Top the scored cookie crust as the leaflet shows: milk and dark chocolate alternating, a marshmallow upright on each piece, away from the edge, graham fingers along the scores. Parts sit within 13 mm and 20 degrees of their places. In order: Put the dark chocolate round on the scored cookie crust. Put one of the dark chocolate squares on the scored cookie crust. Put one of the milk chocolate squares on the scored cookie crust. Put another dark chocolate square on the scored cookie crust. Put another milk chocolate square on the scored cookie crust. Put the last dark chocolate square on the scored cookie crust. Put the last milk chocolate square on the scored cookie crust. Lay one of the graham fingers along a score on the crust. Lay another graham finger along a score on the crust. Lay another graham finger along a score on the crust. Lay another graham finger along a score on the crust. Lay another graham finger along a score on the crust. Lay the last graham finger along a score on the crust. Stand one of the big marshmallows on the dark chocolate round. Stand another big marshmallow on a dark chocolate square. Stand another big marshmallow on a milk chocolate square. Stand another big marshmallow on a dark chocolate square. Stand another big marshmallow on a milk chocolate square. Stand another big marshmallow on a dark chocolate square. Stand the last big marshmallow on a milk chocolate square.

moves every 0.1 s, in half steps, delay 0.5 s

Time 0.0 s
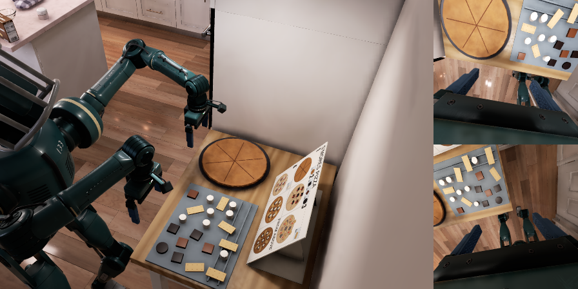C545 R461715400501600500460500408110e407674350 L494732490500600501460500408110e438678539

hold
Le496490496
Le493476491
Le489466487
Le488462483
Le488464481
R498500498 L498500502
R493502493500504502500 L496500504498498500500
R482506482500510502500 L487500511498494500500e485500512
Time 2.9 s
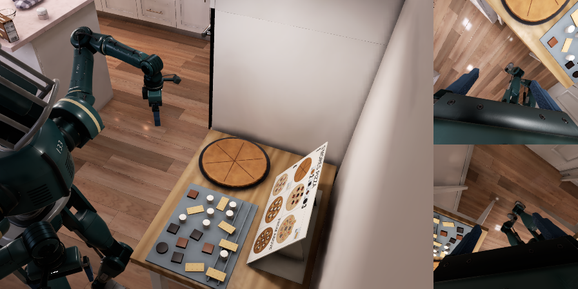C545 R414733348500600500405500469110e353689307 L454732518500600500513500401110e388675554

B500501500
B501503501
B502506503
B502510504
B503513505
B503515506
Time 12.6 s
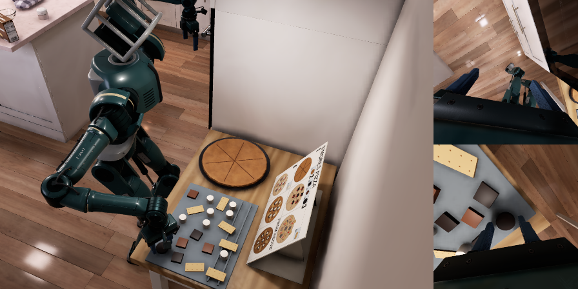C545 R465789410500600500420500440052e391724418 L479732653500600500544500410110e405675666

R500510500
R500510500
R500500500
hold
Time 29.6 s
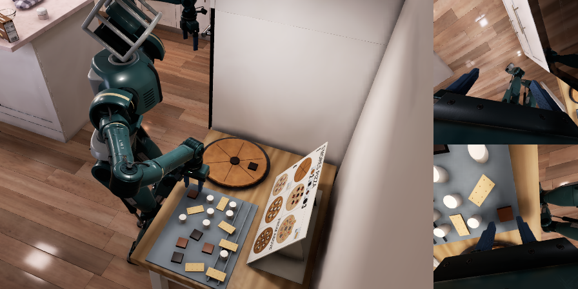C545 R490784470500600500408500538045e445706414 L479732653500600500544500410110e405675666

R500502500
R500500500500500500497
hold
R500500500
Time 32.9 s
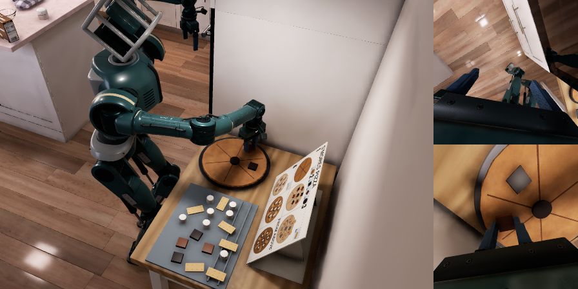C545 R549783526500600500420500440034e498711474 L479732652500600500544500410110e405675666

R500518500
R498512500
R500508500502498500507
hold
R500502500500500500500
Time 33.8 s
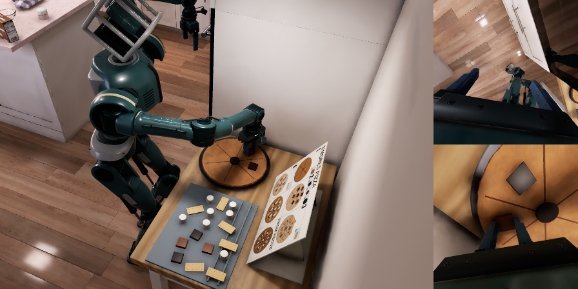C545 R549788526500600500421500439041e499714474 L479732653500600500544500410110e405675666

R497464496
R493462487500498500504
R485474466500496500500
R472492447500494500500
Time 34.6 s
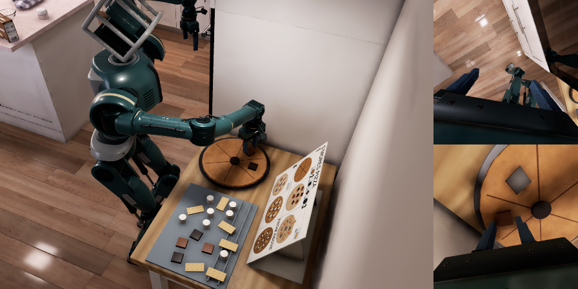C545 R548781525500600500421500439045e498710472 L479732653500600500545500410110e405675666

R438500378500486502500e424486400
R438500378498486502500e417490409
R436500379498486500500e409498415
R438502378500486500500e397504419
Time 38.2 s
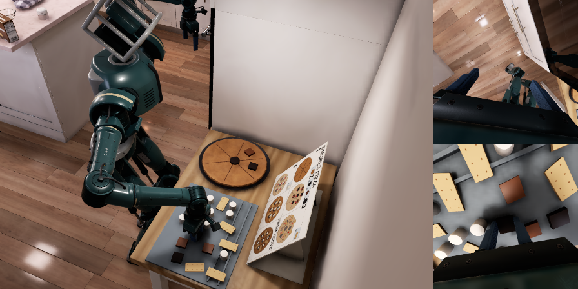C545 R495790423500600500452500412034e425712411 L479732652500600500545500410110e405675666

R535490609500484500500e571484509
R538492623502480500500e592480517
R541494628502478500500e601476526
R540496631500478500500
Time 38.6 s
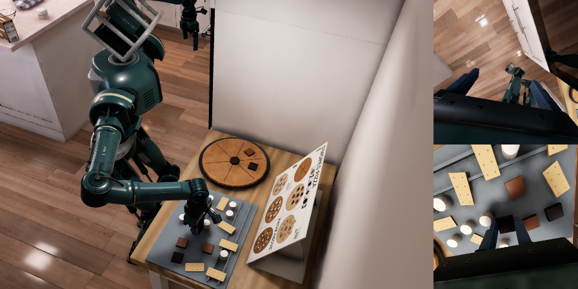C545 R497782428500600500454500411034e427711411 L479732652500600500545500410110e405675666

R542498630500480500500
R540500633502480500500
R540500633502478500500
R542500630502478500500
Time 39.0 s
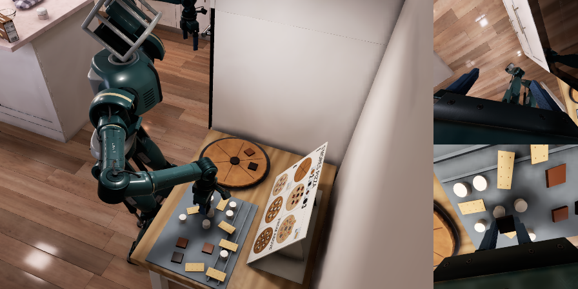C545 R504780451500600500466500406034e445707414 L479732652500600500545500410110e405675666

R542500630500478500500e599498592
R542500630500480500500e591498601
R542500632502480500500e580504606
R539502627502480500500e565508605
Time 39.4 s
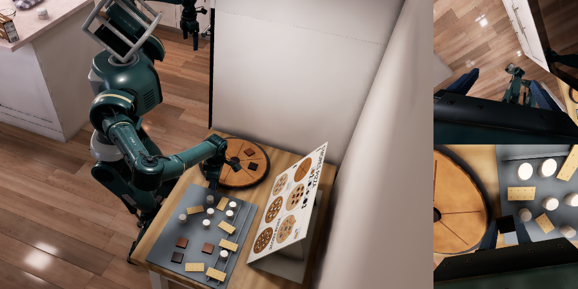C545 R513780479500600500481500402034e469705426 L479732653500600500545500410110e405676665

R536502615502480498500
R530506596502484498500
R524506573502488500500
R516506546500492500500
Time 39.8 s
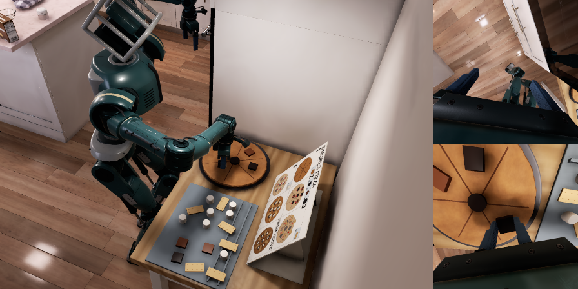C545 R521780503500600499495499400034e484705442 L479732653500600500545500410110e405675666

R511506524500494498500
R506506511
R503506504
hold
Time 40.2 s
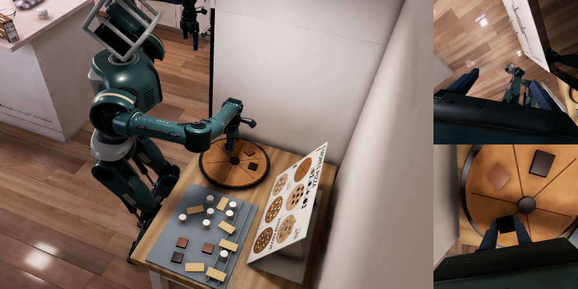C545 R528780528500600500509500400034e496707463 L479732653500600500544500410110e405675666

R500502498
hold
hold
R501512496
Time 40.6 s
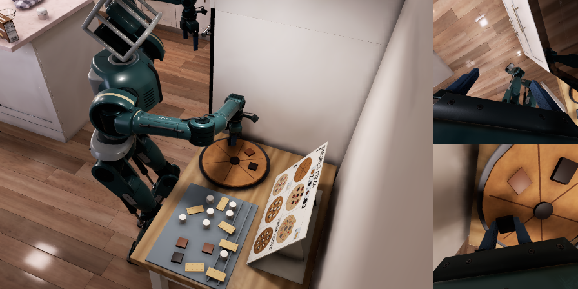C545 R530782535500600500513500401034e498709470 L479732653500600500544500410110e405675666

R501522494500502502500
R501526496
R500522498
R500514500
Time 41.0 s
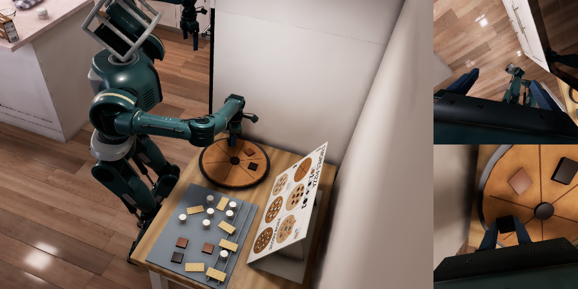C545 R530782535501600500513500401034e498709470 L479732653500600500545500410110e405675666

R500508500500500500507
hold
R500502500
hold
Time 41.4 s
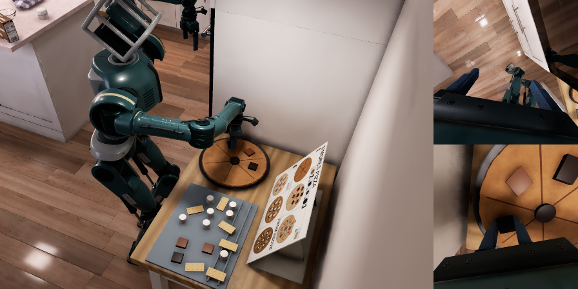C545 R530787534500600500512500401034e498712470 L479732652500600500545500410110e405675666

R500498500
R500488500
R500476500
R499466494500502500500
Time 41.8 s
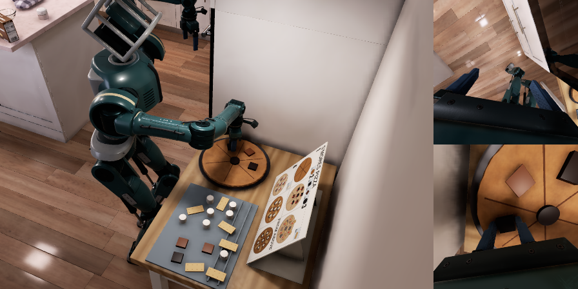C545 R530788534500600500512500401041e498712470 L479732653500600500545500410110e405675666

R495462487500506500504
R487474468500514500500
R478490445500526500500
R466500417500540500500e469482423
R458500396500548500500
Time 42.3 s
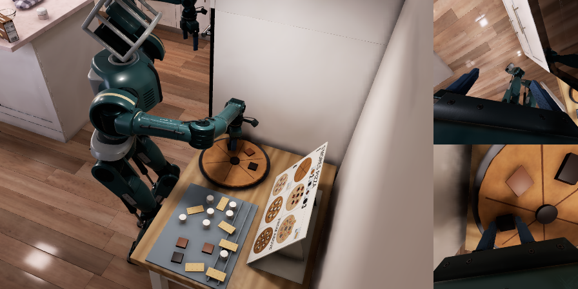C545 R530785534500600500512500401041e497710469 L479732653500600500545500410110e405675666

R453500385500554502500
R450500380498558502500
R449500376498560502500
R449500376498560500500
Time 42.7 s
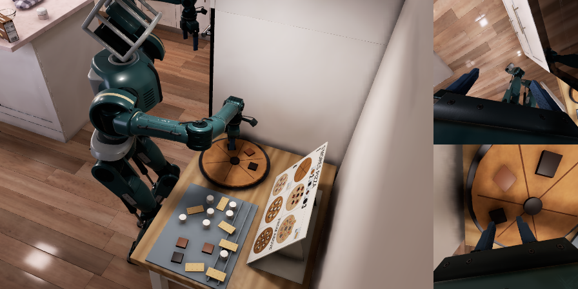C545 R527781525500600500498500400045e493706458 L479732653500600500545500410110e405675666

R449502374498558500500
R449500376500558500500e387500422
R450500378500558502500
R448500378498560502500
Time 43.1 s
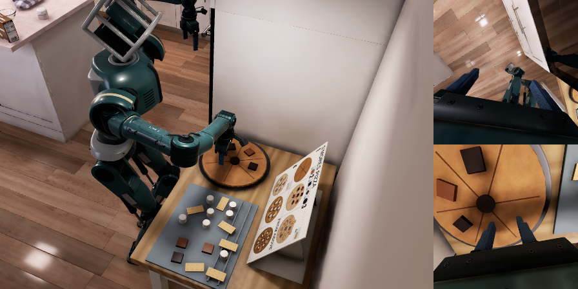C545 R517780501500600500459500409045e479705435 L479732652500600500544500410110e405675666

R449502376498558502500
R449502376498558500500
R449500376498558500500
R452500377498558500500
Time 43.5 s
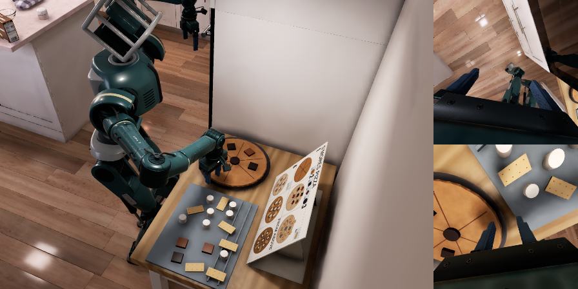C545 R506781474501600501424501435045e455706418 L479732653500600500545500410110e405675666

R454500381498556500500
R454500389498552502500
R463500410498544502500
R471500430498534500500e461514508
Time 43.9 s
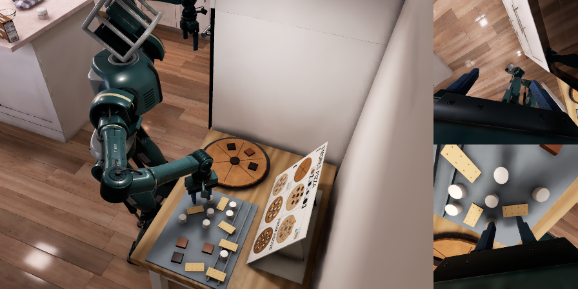C545 R495781448500600501404500473045e428711411 L479732652500600500545500410110e405675666

R482500455498522500500
R491500475500512500500
R496504489
R499506496
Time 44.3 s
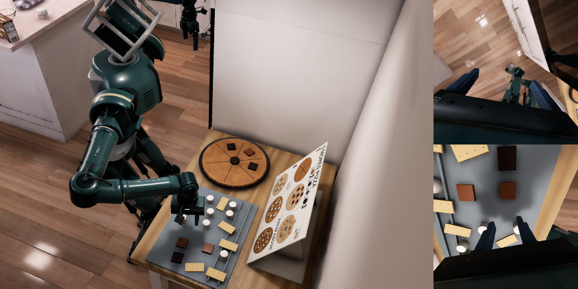C545 R487781426500600501400500509045e414713411 L479732652500600500545500410110e405675666

hold
hold
hold
R502518502
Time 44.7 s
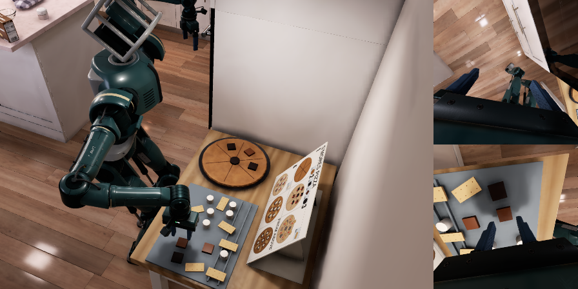C545 R482781415500600501404500527045e408715412 L479732653500600500544500410110e405675666

R504536501498498498497
R502540500
R500534500500498500497
R500522500500500500500
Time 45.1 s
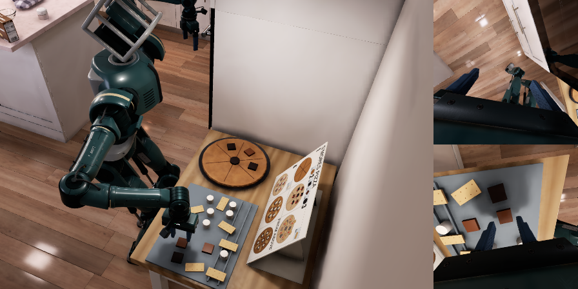C545 R482782415500600501404500527045e408715412 L479732653500600500545500410110e405675666

R500514500500500500497
hold
R500502500500500500497
hold
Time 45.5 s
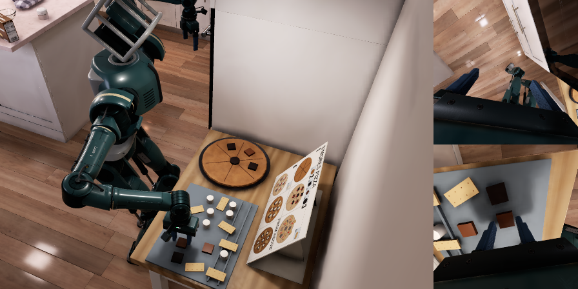C545 R483788415500600500404500526039e410715412 L479732653500600500545500410110e405675666

R500498500
R500488500
R500476500
R501466506
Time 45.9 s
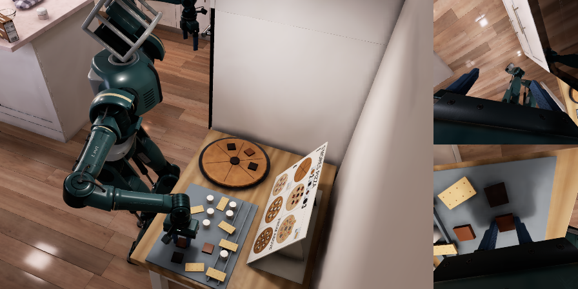C545 R483791415500600500403500526035e411714412 L479732653500600500545500410110e405675666

R503460514
R511468532500502500500
R518478556
R523486581500502500500
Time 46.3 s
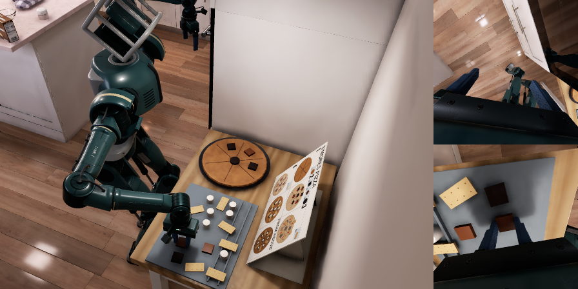C545 R483788415500600500404500526034e410715412 L479732652500600500545500410110e405675666

R530490602500504500500
R533494616500504500500
R534496624500504500500
R537498625500504500500e606476508 Le500500500
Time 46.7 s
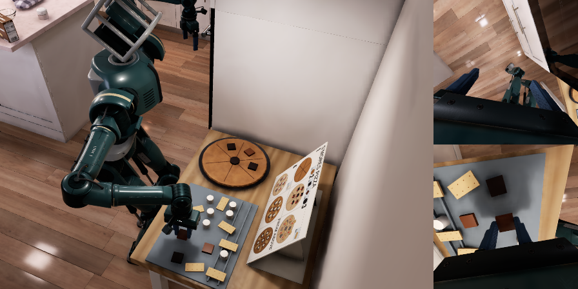C545 R485782422500600500404500527034e411714411 L479732652500600500545500410110e405675666

R537500625502504500500e618474518
R536498623502506500500e621472530
R535502626
R536500623500504500500
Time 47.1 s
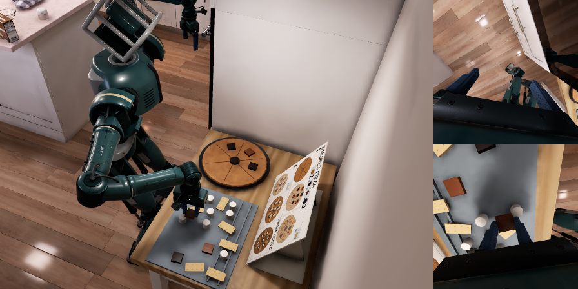C545 R490780442500600499404501529034e421712411 L479732653500600500545500410110e405675666

R536500623500506500500
R534500624
R536500621502504500500e602494585
R535502617502504500500e591494591
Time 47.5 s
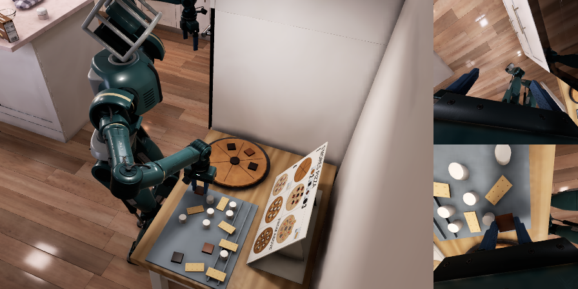C545 R498780469500600499405500532034e445707414 L479732652500600500544500410110e405675666

R534504611502504500500
R526506593500504500500
R520506567
R513506544502502498500
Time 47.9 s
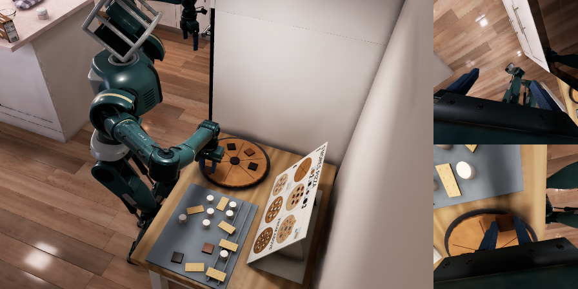C545 R506780498500600499407500536034e476705433 L479732653500600500545500410110e405675666

R507508525
R502508510
R502506502
hold
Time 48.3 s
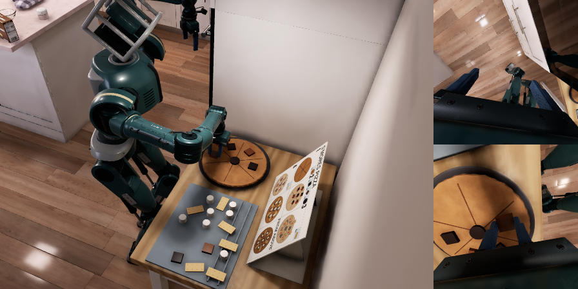C545 R511781517499600499408500538034e488705447 L479732653500600500545500410110e405675666

hold
R500500500
hold
R500502500
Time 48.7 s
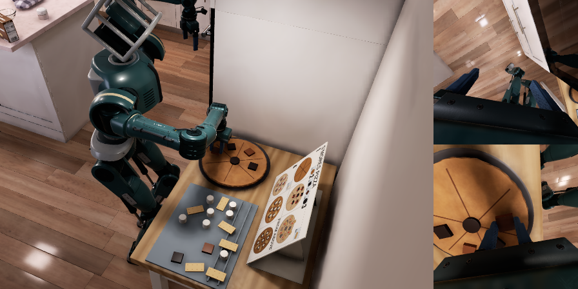C545 R513783521500600500408500539034e491707453 L479732653500600500544500410110e405675666

R500510500
R500520500
R500522500
R498520500
R500512500
R500508500500500502507
hold
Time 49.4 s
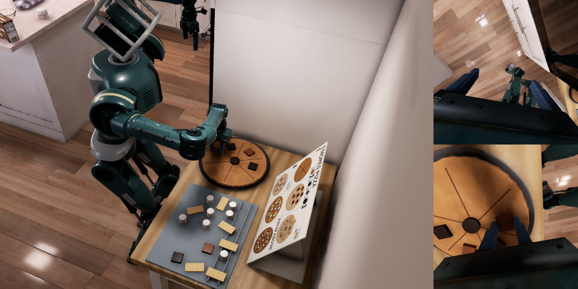C545 R513784521500600500408500539034e491707453 L479732653500600500545500410110e405675666

hold
hold
R500498500
R500488500
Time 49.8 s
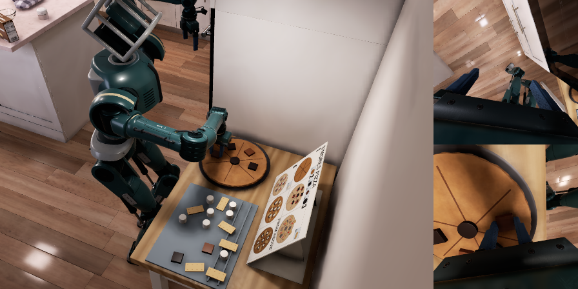C545 R513788521500600500408500539034e492710454 L479732653500600500545500410110e405675666

R500476498
R499466494
R497462486500498500504
R490474463
R483490438500498500500e467488448
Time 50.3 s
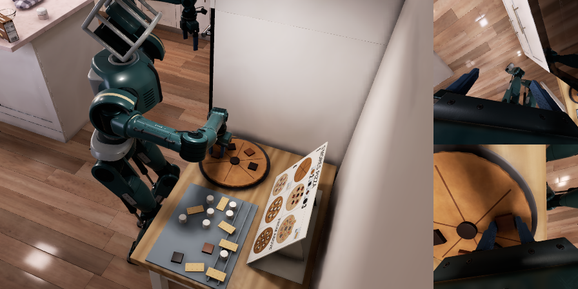C545 R513788521499600500408499539041e492709454 L479732653500600500545500410110e405675666

R474500407500496500500e445490422
R467500384500496500500e423494406
R462500369500496500500e401498398
R461500363500494500500e386502404
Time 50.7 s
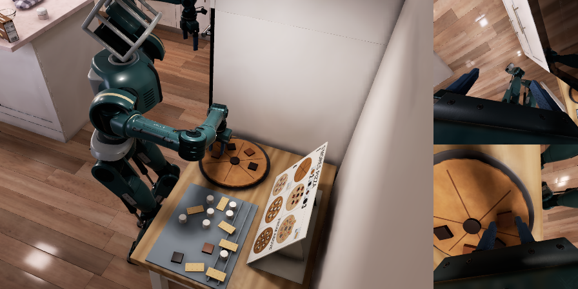C545 R513782520500600500408500538044e490707451 L479732653500600500545500410110e405675666

R461500361500494500500
R460500359498494500500
R460500359498494502500
R462500359498494502500
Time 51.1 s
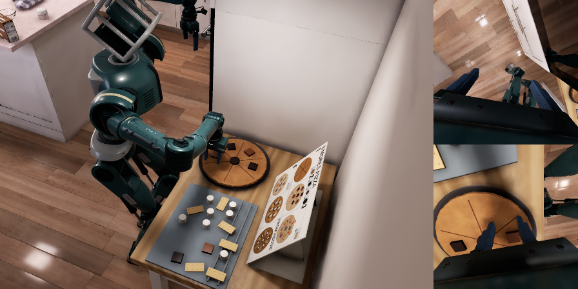C545 R507780498500600500407500536045e474704430 L479732653500600500545500410110e405675666

R462500361498496500500
R462500359498496500500
R462500359500494500500
R462500359500494500500
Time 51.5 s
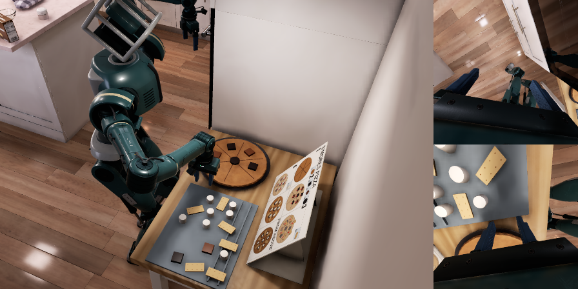C545 R499781473500600500405500532045e453706417 L479732653500600500545500410110e405675666

R463500365498494500500e430520509
R465500374e449520509
R472500396498496500500
R479498419
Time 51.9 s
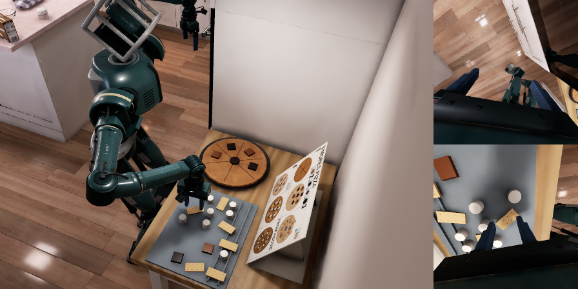C545 R490780439500600500404500528045e419712411 L479732653500600500545500410110e405675666

R487500448498498500500
R494500471
R497502486
R499504496
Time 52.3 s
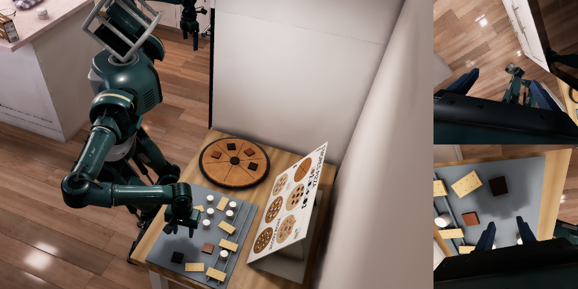C545 R483781415500600500403500525045e409715412 L479732652500600500544500410110e405675666

R500504500
hold
hold
R500520502
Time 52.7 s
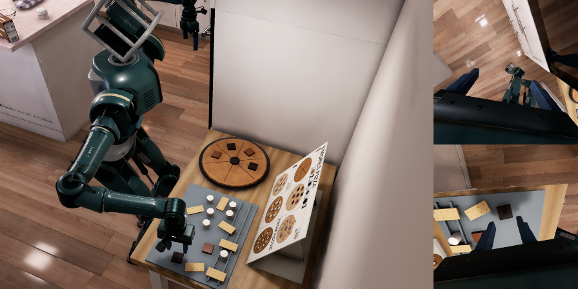C545 R480780402500600500403500523045e406716413 L479732653500600500545500410110e405675666

R500538502500500500497
R502542500
R500536500
R500524500
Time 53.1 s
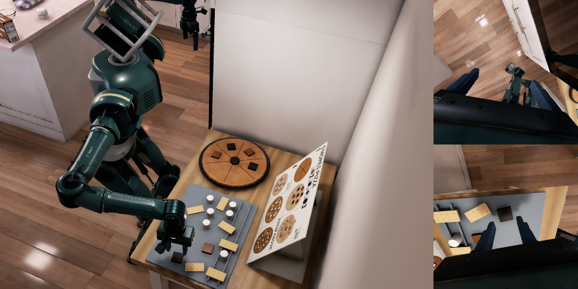C545 R479781402500600500403500523045e406716413 L479732653500600500545500410110e405675666

R500516500
hold
R500502500500498500497
hold
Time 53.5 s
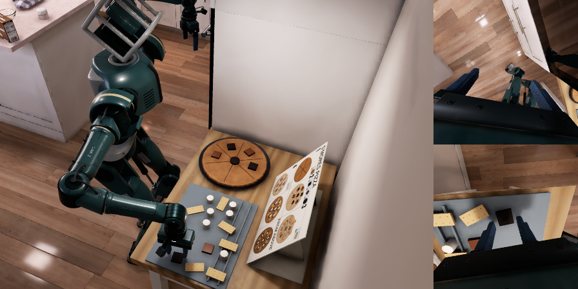C545 R480787402500600500403500523045e407715412 L479732653500600500545500410110e405675666

R500500500500500500497
hold
R500500500500500500497
hold
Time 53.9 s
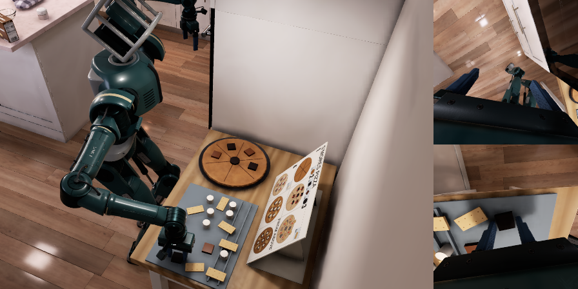C545 R480791402500600500403500523042e408715412 L479732653500600500545500410110e405675666

R500498500
R500488500
R500476500
R503464505
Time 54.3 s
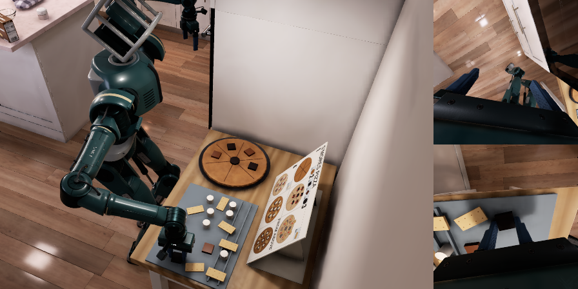C545 R480791402500600500403500523035e408715412 L479732653500600500545500410110e405675666

R505460515500496500500
R511468534500490500500
R521480559502486500500
R533486587502478502500
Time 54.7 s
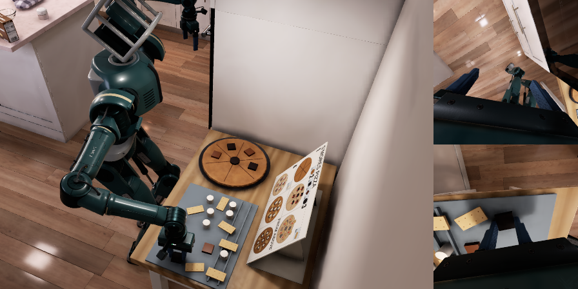C545 R480789402500600500403500522034e408715412 L479732652500600500545500410110e405675666

R540488610500472502500
R545492625500468500500
R546496633500466500500
R546498633502466500500e598476500 Le500498500
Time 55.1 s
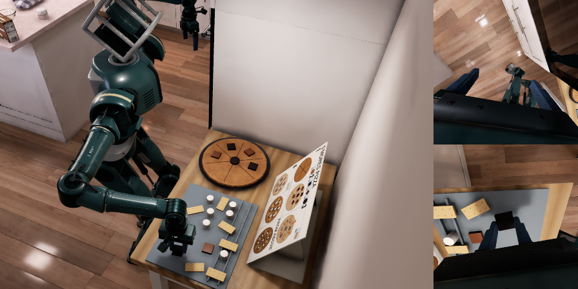C545 R481783406500600500402500519034e407715412 L479732653500600500545500410110e405675666

R546500633502466500500
R548498631502468500500
R547502635502466500500
R548500633502466500500
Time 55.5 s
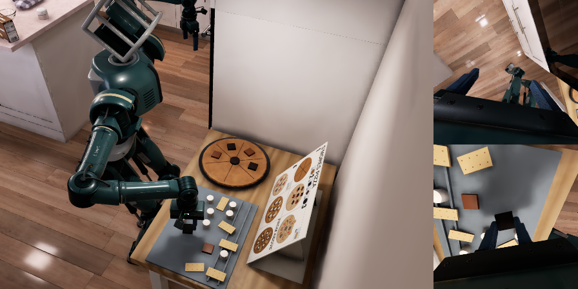C545 R490780431500600500400500497034e421712411 L479732653500600500545500410110e405675666

R548500633502466500500e630482563
R546500629500468500500e622484572
R544502620502470500500e604492574
R535504597502476500500e580498569
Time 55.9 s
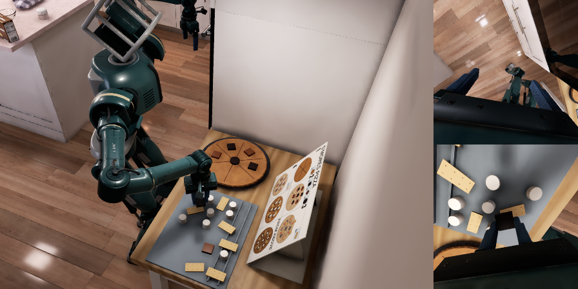C545 R499780456500600500403500475034e440708413 L479732653500600500545500410110e405675666

R528506574502480498500
R518508547502488498500
R512506528502494500500
R504506511500496500500
